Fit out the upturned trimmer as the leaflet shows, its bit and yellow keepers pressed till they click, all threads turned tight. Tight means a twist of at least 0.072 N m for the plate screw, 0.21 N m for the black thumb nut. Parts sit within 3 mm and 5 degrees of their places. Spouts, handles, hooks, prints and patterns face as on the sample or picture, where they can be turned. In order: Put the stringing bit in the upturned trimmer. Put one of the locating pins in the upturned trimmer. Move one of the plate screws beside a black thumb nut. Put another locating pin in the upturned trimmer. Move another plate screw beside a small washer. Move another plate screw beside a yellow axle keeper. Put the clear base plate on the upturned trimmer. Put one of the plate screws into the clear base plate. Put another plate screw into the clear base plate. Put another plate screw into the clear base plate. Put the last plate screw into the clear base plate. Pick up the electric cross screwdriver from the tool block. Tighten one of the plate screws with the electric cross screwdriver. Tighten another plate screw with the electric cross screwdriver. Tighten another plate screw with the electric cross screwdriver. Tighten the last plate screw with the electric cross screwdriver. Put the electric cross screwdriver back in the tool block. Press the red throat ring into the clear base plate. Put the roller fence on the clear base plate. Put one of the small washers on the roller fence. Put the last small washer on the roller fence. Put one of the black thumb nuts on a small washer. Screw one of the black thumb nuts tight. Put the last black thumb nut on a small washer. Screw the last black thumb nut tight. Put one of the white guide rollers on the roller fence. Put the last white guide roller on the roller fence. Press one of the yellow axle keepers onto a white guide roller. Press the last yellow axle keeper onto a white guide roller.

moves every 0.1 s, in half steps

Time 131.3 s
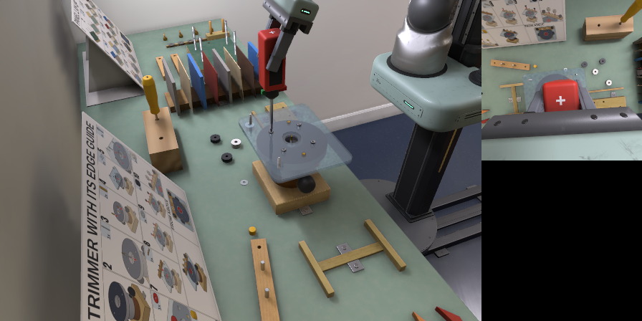C541 R508584412463592488470500595042e597509475

hold
R498522499
hold
hold
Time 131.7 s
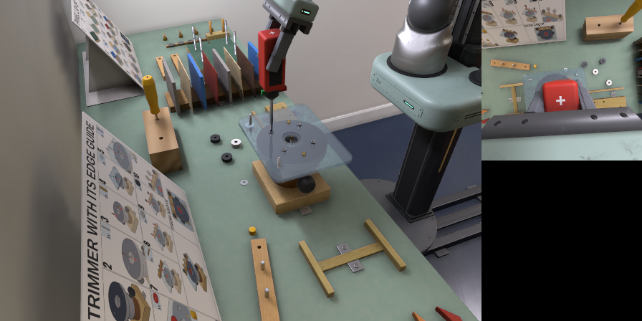C541 R508584412463592488470500595042e597509475

hold
hold
hold
R498522499
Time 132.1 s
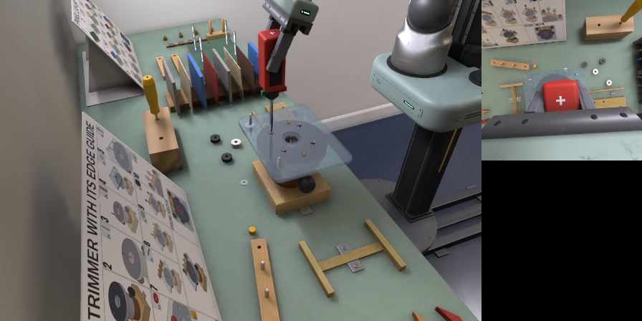C541 R508585412463592488470500595042e597509475

hold
hold
hold
R497522500
